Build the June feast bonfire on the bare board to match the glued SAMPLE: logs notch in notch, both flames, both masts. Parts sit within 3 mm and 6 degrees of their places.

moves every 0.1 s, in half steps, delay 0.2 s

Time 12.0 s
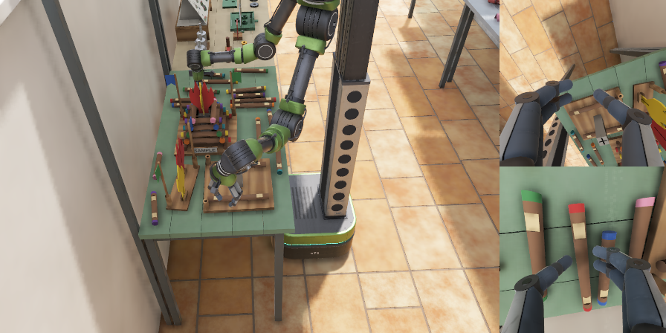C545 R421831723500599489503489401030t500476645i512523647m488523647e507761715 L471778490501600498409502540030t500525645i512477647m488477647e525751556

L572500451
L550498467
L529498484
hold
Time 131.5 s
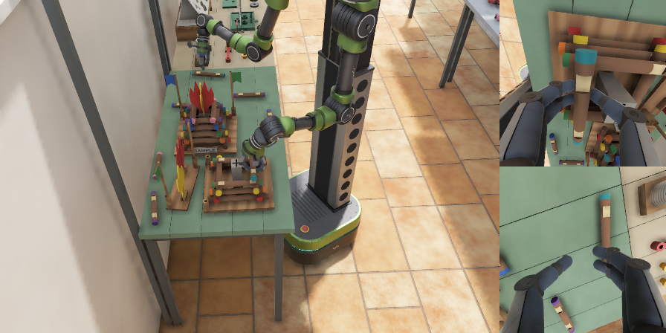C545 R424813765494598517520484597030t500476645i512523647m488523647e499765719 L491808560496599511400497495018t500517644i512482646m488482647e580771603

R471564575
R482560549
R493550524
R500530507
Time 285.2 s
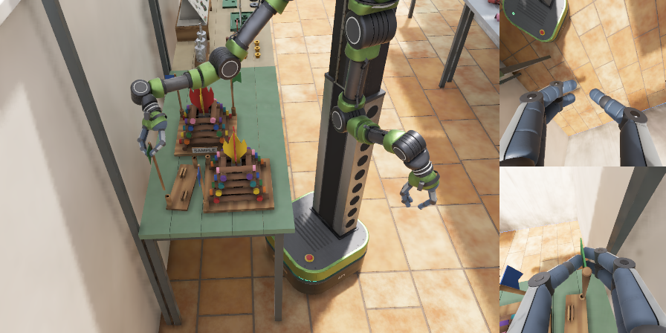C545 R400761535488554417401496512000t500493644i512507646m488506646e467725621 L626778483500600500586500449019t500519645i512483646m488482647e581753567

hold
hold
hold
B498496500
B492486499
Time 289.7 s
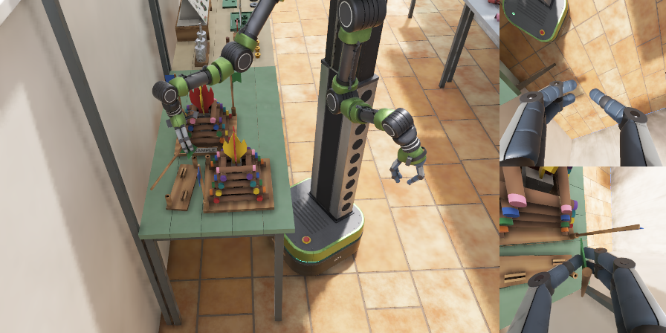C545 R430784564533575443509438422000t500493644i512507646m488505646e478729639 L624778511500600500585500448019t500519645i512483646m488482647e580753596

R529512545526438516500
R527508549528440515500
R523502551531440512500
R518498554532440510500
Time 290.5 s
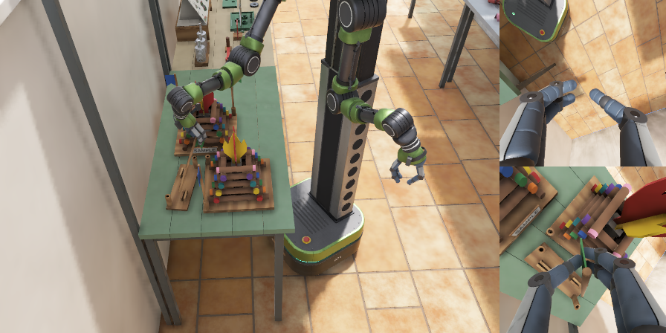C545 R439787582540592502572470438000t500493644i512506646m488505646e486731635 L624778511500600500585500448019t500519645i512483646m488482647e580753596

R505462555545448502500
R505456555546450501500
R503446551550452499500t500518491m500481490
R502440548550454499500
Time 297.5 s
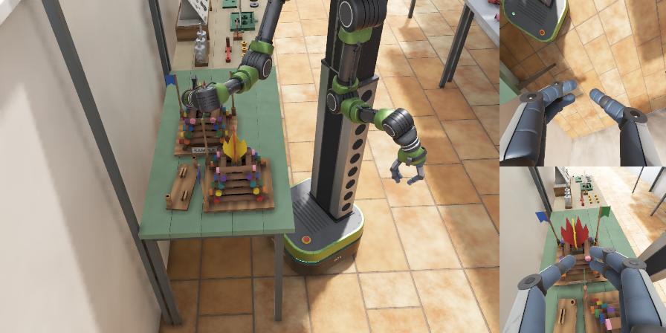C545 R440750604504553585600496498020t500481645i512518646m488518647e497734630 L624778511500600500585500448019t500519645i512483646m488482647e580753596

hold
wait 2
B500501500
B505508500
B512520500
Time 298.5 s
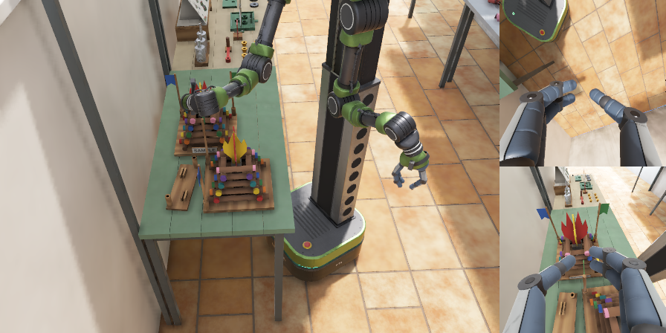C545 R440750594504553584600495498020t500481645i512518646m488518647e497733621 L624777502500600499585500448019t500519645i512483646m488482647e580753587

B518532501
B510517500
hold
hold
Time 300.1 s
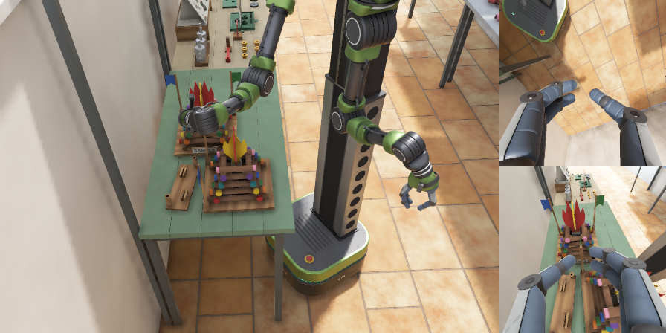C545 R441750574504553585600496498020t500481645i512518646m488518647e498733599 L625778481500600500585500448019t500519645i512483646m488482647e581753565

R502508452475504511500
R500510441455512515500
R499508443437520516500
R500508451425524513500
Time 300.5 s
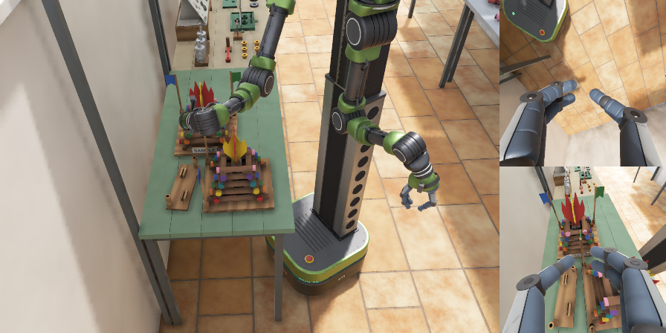C545 R441751568502560580600500497023t500479645i512520646m488519647e498732598 L625778481500600500585500448019t500519645i512483646m488482647e581753565

R499506463421528510500
R501504471420530509500
R500504476421534508500
R499504480422538506500
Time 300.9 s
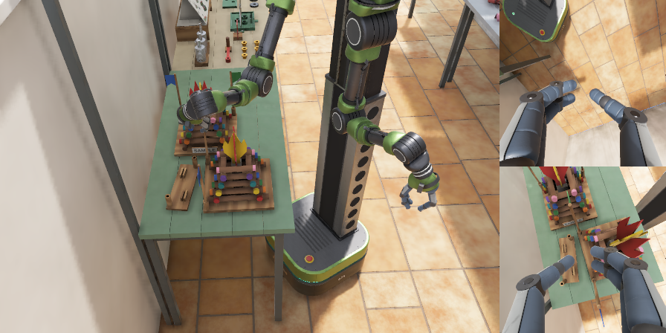C545 R441753559506589545598503481024t500479645i512520646m488520647e497733599 L625778481500600500585500448019t500519645i512483646m488482647e581753565

R500506483426542501500 L500502497
R500506483429546496500
R500506486431548490500
R499506487436552484500
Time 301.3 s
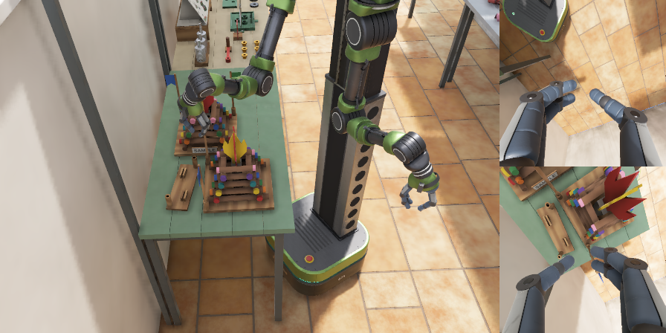C545 R442754555508600497591492460024t500479645i512520646m488520647e497738608 L625778482500600500585500448019t500519645i512483646m488482647e581753565

R499508487437554478500
R499508487442556471500
R499508487446558466500
R499508487452558461500
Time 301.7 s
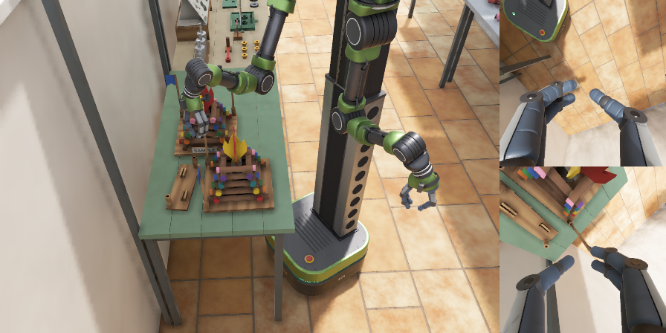C545 R442755552510589456573463442024t500479645i512520646m488520647e498743618 L625778482500600500585500448019t500519645i512483646m488482647e581753565

R499508487455558456500
R500508486459558451500
R500508486464558447500
R500508486469556444500
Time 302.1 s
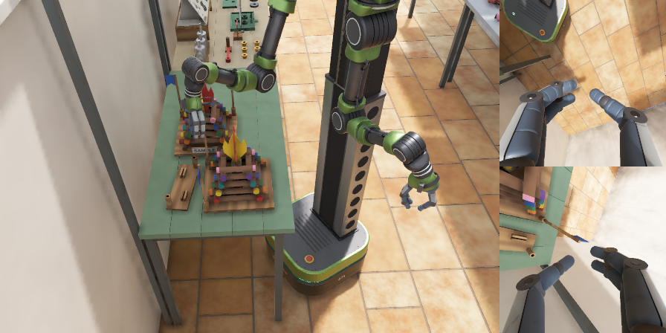C545 R442756550509569428538431438024t500479645i512520646m488520647e500746626 L625778482500600500585500448019t500519645i512483646m488482647e581753565

R499510484472554439500
R500510483476552437500
R500508483480552434500
R501508481484550432500
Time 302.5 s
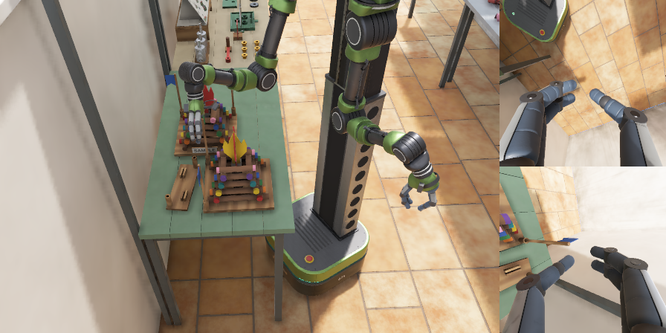C545 R442757547502550414484415450024t500479645i512520646m488520647e502748632 L625778482500600500585500448019t500519645i512483646m488482647e581753565

R501508481488546427500
R499508480490542424500
R499508477494536422500
R497508473500534421500
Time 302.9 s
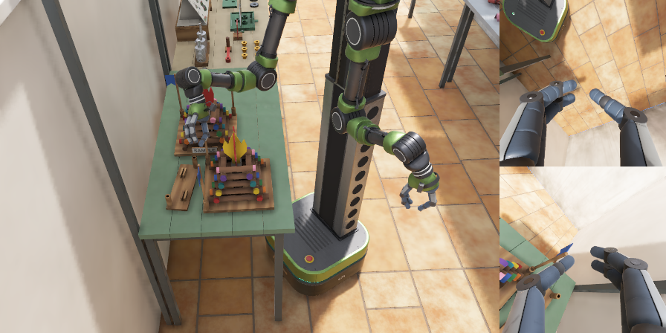C545 R442758544496544410437429468024t500479645i512520646m488520647e501748633 L625778482500600500585500448019t500519645i512483646m488482647e581753565

R499510467504528419500
R499514460510524421500
R500518448517522428500
R500522441522522442500
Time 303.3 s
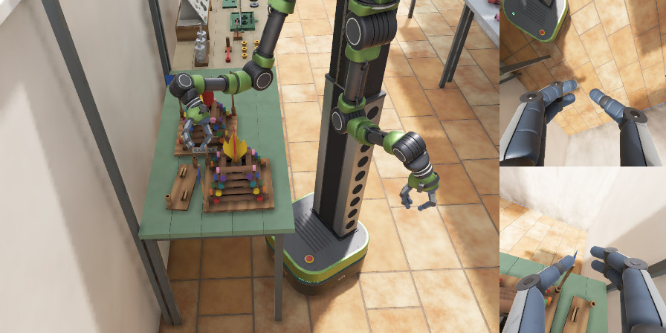C545 R442759540500545411409463481024t500479645i512520646m488520647e498747631 L625778482500600500585500448019t500519645i512483646m488482647e581753565

R503526443517532463500
R505528452508540481500
R506532467502534494500
R503534482
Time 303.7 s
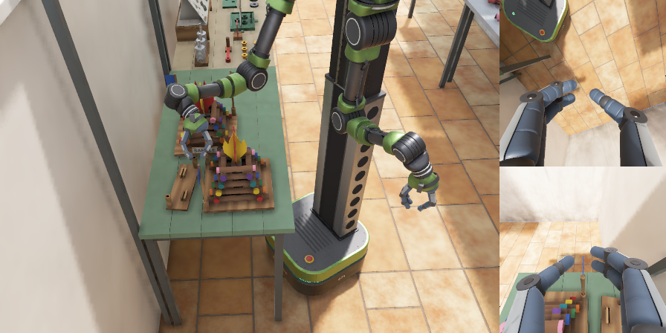C545 R442763531502554416400495495024t500479645i512520646m488520647e492743626 L625778481500600500585500448019t500519645i512483646m488482647e581753565

R501526491
hold
R498506496
hold
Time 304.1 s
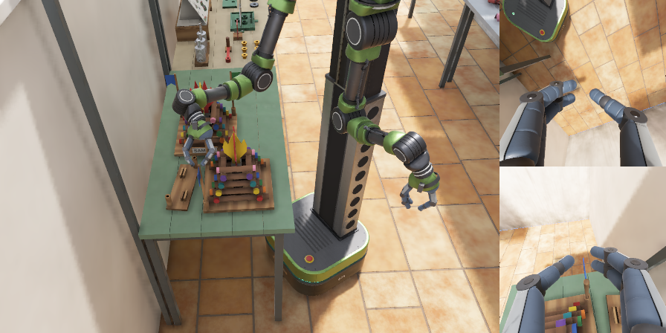C545 R443768528493554416400497507024t500479645i512520646m488520647e497746627 L625778482500600500585500448019t500519645i512483646m488482647e581753565

hold
hold
hold
hold
hold
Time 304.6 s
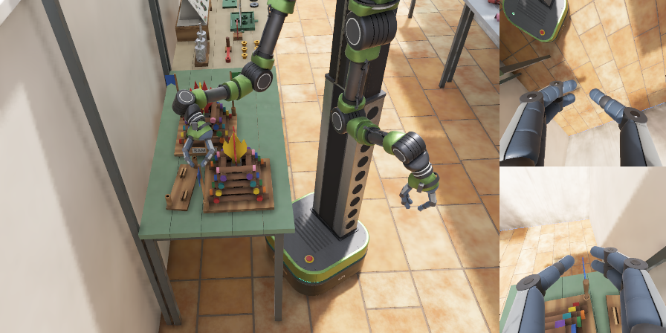C545 R443768528493554416400497507024t500479645i512520646m488520647e497746627 L625778482500600500585500448019t500519645i512483646m488482647e581753565

R497504493
R497504490
hold
hold
hold
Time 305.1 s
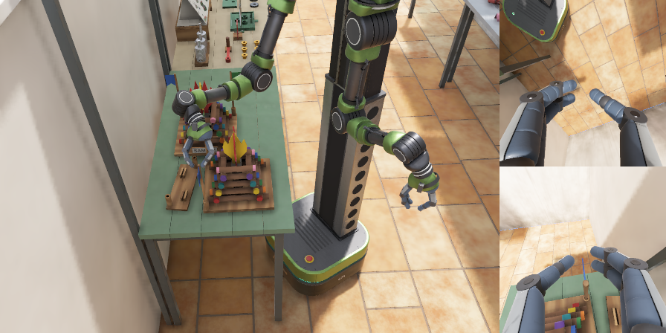C545 R442768527493554416400497507024t500479645i512520646m488520647e497745627 L625778482500600500585500448019t500519645i512483646m488482647e581753565

R500510503
R503520507502500501500
R504534508
R503544507t500503500i500496500m500496500
R500554503t500504500m500495500
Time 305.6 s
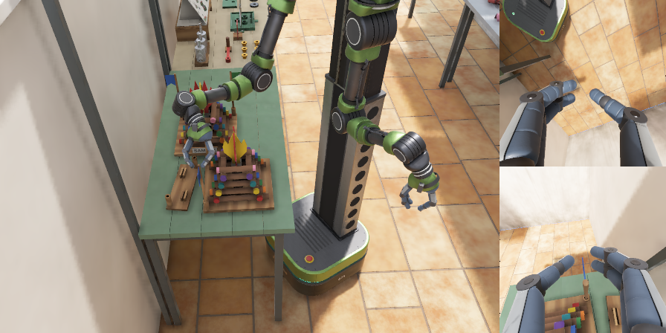C545 R443769528492554416400497507024t500479645i512520646m488520647e497746627 L625778482500600500585500448019t500519645i512483646m488482647e581753565

R500560500i500496500m500495500
R500552497t500504500i500495500m500495500
R500540497t500504500m500495500
R500524497i500495500m500495500
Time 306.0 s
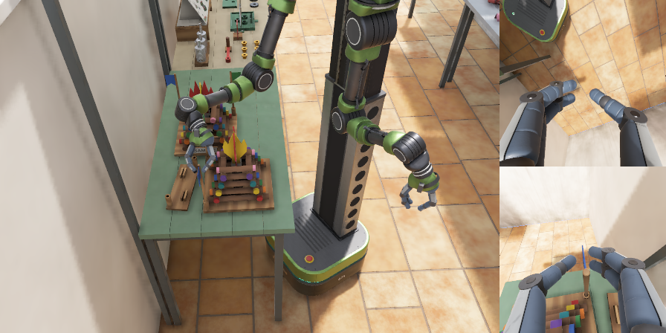C545 R443779529492554416400496507016t500482645i512516646m488515647e498746628 L625778482500600500585500448019t500519645i512483646m488482647e581753565

Rt500504500i500495500m500495500
Rt500504501i500495500m500495500
Ri500495500m500495500
Rt500504500i500495500m500495500
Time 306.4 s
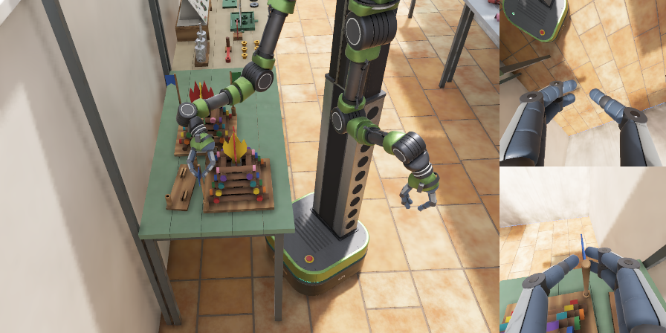C545 R443783529492554416400496507007t500486645i512511647m488510647e498746628 L625778482500600500585500448019t500519645i512483646m488482647e581753565

R500500497t500506500i500496500
R500496497t500504498i500498499m500497498
R500488497499500502500t500512494i500492496m500490495
R501478498498498503500t500519489i500485492m500483491
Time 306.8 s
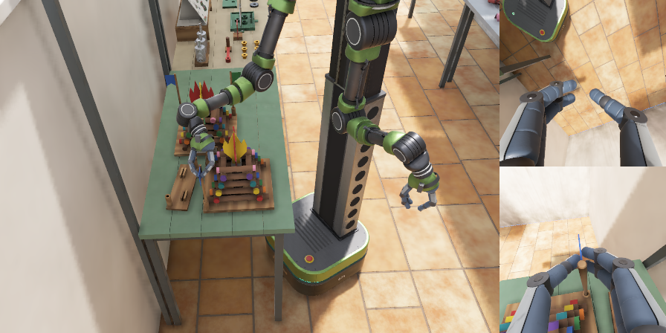C545 R443783529492554416400496507000t500490646i512506647m488506647e498746628 L625778482500600500585500448019t500519645i512483646m488482647e581753565

R500470500t500521488i500483491m500482491
R500466500499498502500
R500466500m500482491
R500474497
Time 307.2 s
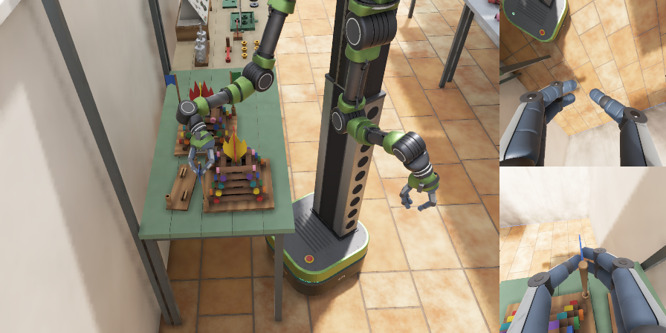C545 R443780529492553416400495506000t500492645i512506646m488505646e498746628 L625778482500600500585500448019t500519645i512483646m488482647e581753565

R500484497
R500492497
hold
hold
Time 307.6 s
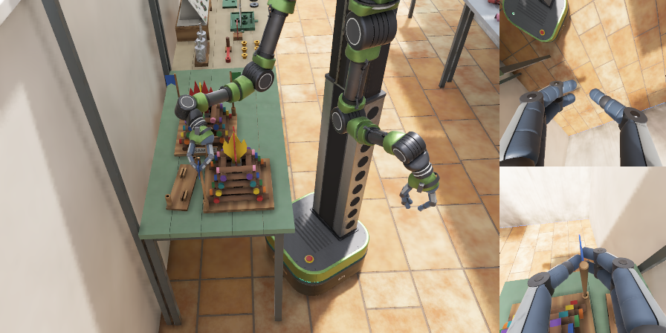C545 R443774529492553416400494506000t500492644i512506646m488505646e498746629 L625778482500600500585500448019t500519645i512483646m488482647e581753565

hold
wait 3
R501490496
R500480497
R500480497
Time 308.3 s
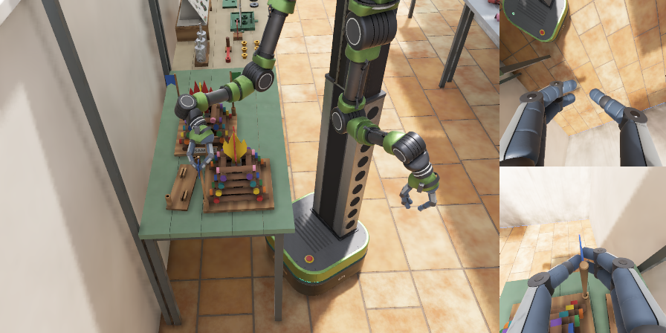C545 R443774529492553416400495506000t500492644i512506646m488505646e498746629 L625778482500600500585500448019t500519645i512483646m488482647e581753565

hold
R499498494499498502500
R497500493500498503500
R497502493500498503500
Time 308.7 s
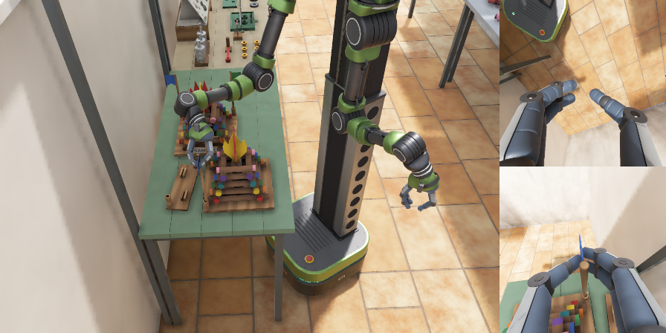C545 R443771529492553416400494506000t500492644i512506646m488505646e498746629 L625778482500600500585500448019t500519645i512483646m488482647e581753565

R497502493500498503500
hold
hold
R500502497
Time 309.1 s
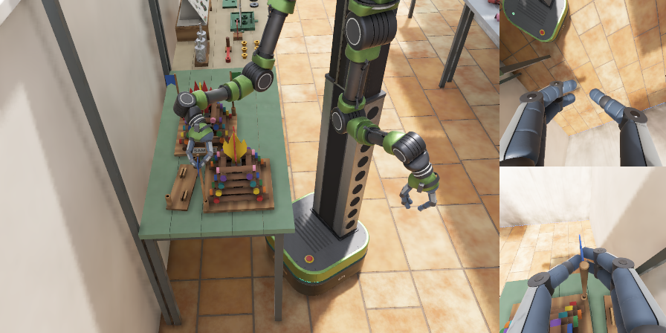C545 R443771529493553415400493504000t500492644i512506646m488505646e498746628 L625778482500600500585500448019t500519645i512483646m488482647e581753565

R500504497
R500508497
R500510497
R500512497
R500512497
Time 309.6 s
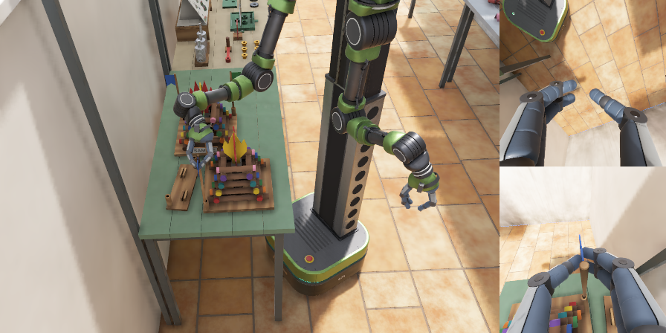C545 R443772529493553415400493504000t500492644i512506646m488505646e498746628 L625778482500600500585500448019t500519645i512483646m488482647e581753565

hold
Rt500519490i500483491m500481490
R500510497
hold
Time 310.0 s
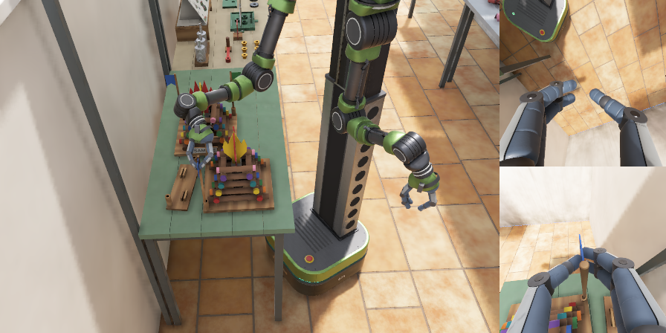C545 R443772528493552415400492504000t500492644i512506646m488505646e498746628 L625778482500600500585500448019t500519645i512483646m488482647e581753565

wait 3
R498502499
R500494500
R501492498
R505492496
hold
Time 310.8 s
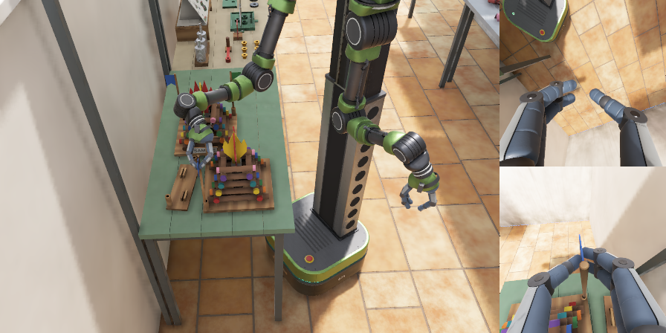C545 R443772529493553415400492504000t500492644i512505646m488505646e498746628 L625778482500600500585500448019t500519645i512483646m488482647e581753565

hold
hold
hold
hold
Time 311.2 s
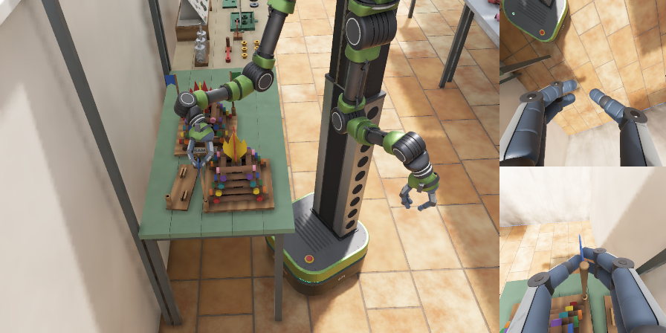C545 R444771529493553415400492504000t500492644i512505646m488505646e498746628 L625778482500600500585500448019t500519645i512483646m488482647e581753565

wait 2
R497502500
R495502504500500497500
R494504505
R493504503
R497504500
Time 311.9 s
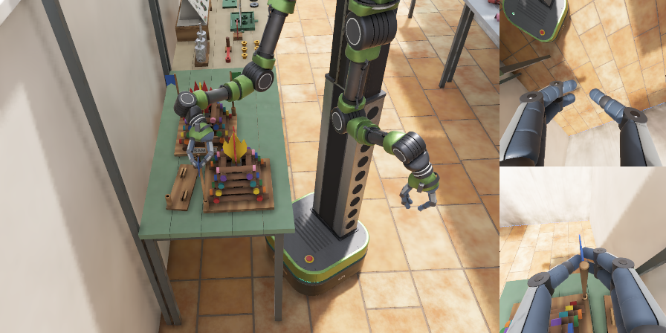C545 R443771529493553415400493504000t500492644i512505646m488505646e498746628 L625778482500600500585500448019t500519645i512483646m488482647e581753565

hold
R500504497
R500504497
R500508497
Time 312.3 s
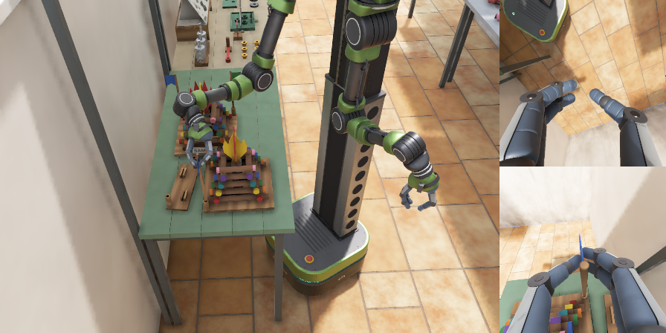C545 R443771530493553415400494504000t500492644i512505646m488505646e498746629 L625778482500600500585500448019t500519645i512483646m488482647e581753565

R500512497
R500516497
R500516497
R500512497
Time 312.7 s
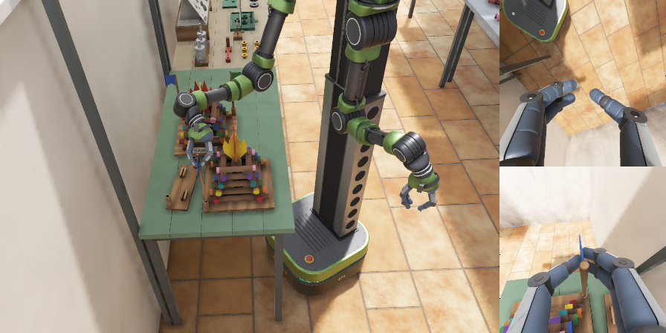C545 R443772530493553415400494504000t500492644i512505646m488505646e498746629 L625778482500600500585500448019t500519645i512483646m488482647e581753565

hold
hold
hold
hold
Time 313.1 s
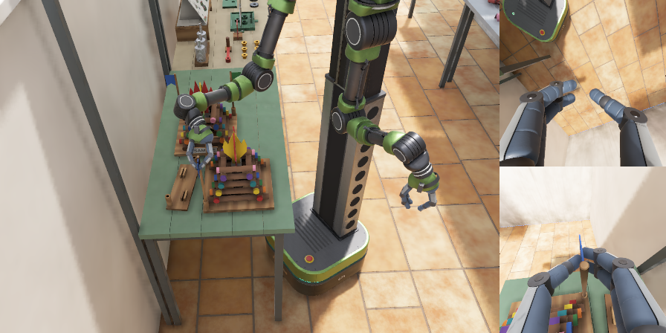C545 R443774530493553415400494504000t500492644i512505646m488505646e498746629 L625778482500600500585500448019t500519645i512483646m488482647e581753565

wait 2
R501514496498500499500t500513494i500487494m500485492
R501526496t500510496i500490495m500488494
R501538496497498500500t500507497i500492496m500490495
R500544497t500505498i500494498m500493497
R500540497t500502499i500498499m500497499
R498532496t500500499i500501500m500501500
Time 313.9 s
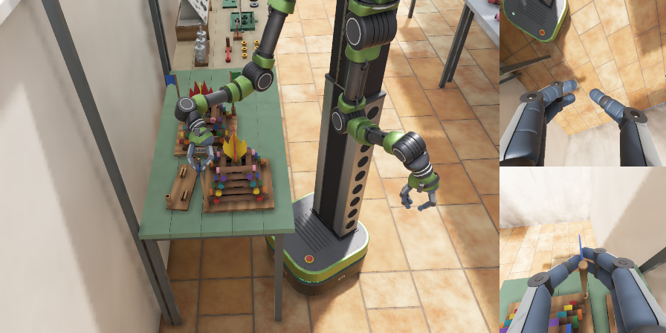C545 R443778530494551414400494503000t500491645i512506646m488505646e498746629 L625778482500600500585500448019t500519645i512483646m488482647e581753565

R498520496t500499500i500502500m500502500
R500510497t500498500i500503500m500503500
Rt500496500i500504500m500504500
R500500497t500490500i500509500m500511500
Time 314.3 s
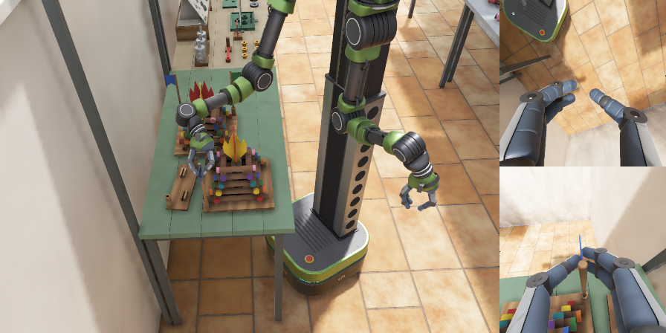C545 R443783530494551414400494503000t500490645i512507646m488507647e497746628 L625778482500600500585500448019t500519645i512483646m488482647e581753565

R500488497t500493500i500509500
R500474497
R500450497
R501428496
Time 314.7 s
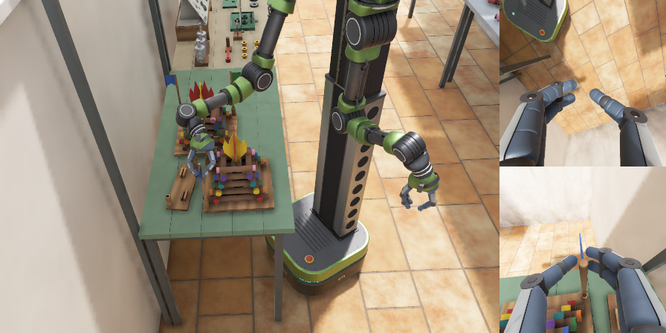C545 R443783530494551414400494503015t500482645i512514646m488515646e498746628 L625778482500600500585500448019t500519645i512483646m488482647e581753565

R501404496501500498500
R501392496
R500394493502498497500
R500404493502498497500
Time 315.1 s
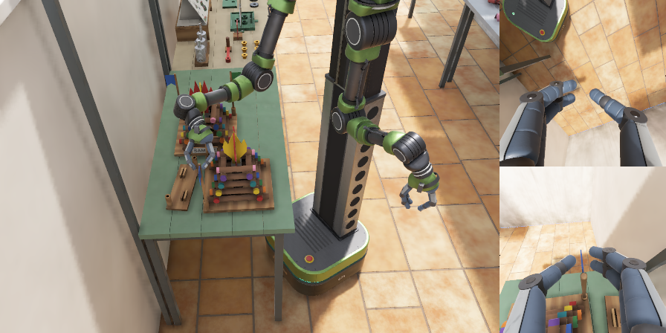C545 R443771530494552415400494503020t500481645i512518646m488518647e498746629 L625778482500600500585500448019t500519645i512483646m488482647e581753565

R501428491
R500450493
R499474494
hold
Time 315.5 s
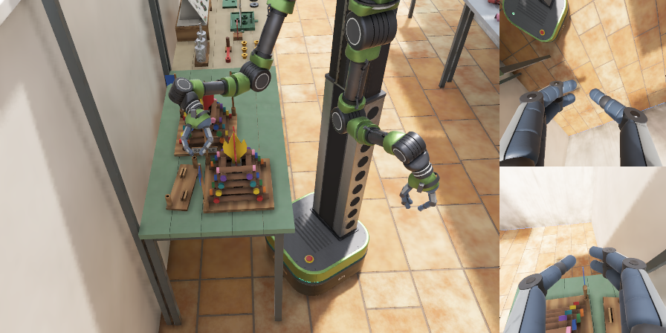C545 R443753529495553415400495503020t500481645i512518646m488518647e495744626 L625778482500600500585500448019t500519645i512483646m488482647e581753565

R500498497
hold
hold
hold
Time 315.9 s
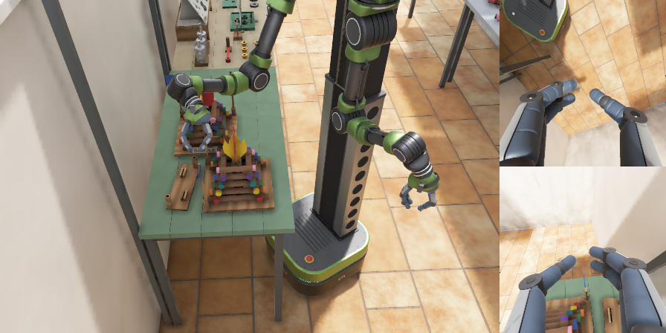C545 R443750529496553415400496502020t500481645i512518646m488518647e494744626 L625778482500600500585500448019t500519645i512483646m488482647e581753565

hold
hold
R500502497501500498500
hold
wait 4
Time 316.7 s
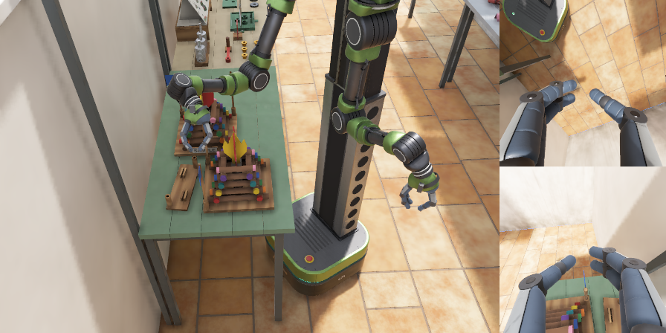C545 R443750529496553415400496502020t500481645i512518646m488518647e494744625 L625778482500600500585500448019t500519645i512483646m488482647e581753565

hold
hold
hold
hold
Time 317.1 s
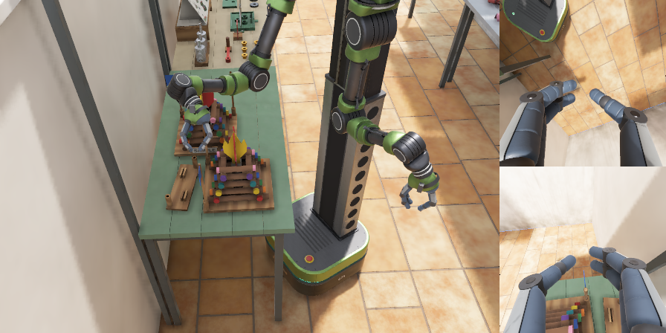C545 R443750529496553415400496502020t500481645i512518646m488518647e494744625 L625778482500600500585500448019t500519645i512483646m488482647e581753565

hold
hold
hold
hold
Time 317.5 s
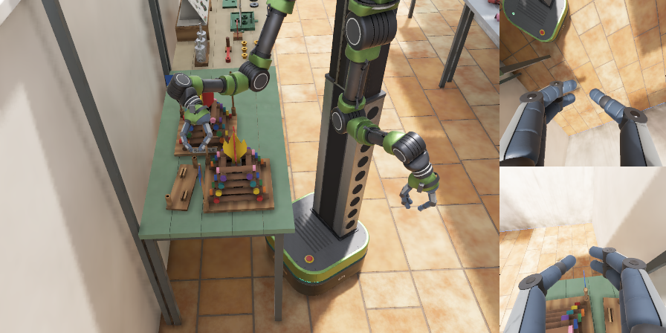C545 R443750529496553415400496502020t500481645i512518646m488518647e494744625 L625778482500600500585500448019t500519645i512483646m488482647e581753565

done
